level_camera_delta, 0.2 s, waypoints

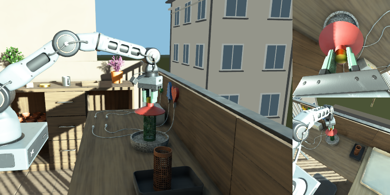R 17 241 1057, 0 100 0, -85 0 52, 29. Camera 456, 0 22 98, 100 -1 0

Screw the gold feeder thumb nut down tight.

R500502500500500500540
